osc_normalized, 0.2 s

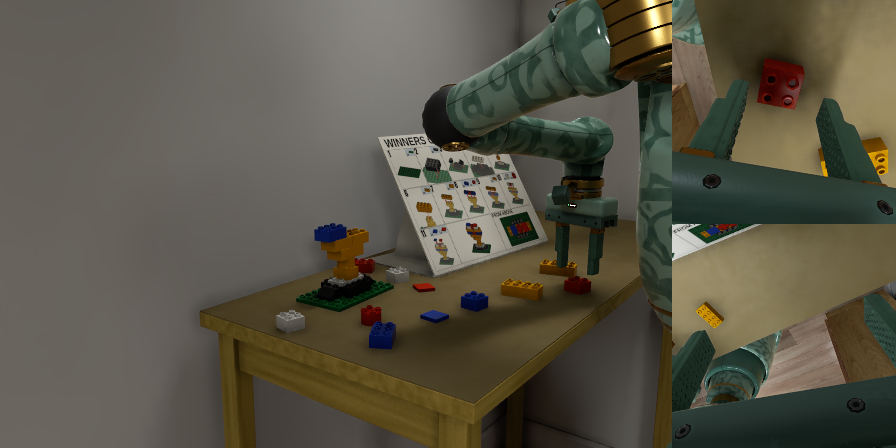R 543 -361 1188, 0 0 -100, 0 -100 0, 110. L 333 -67 849, 0 0 -100, 100 -4 0, 51. Base. Camera -269 876 1134, 80 -57 -19, -58 -81 -2

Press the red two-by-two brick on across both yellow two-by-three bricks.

[0.000, 0.000, 0.000, 0.000, 0.000, 0.000, -1.00, 0.000, 0.000, 0.000, 0.000, 0.000, 0.000, 0.07, 0.000, 0.000, 0.000]
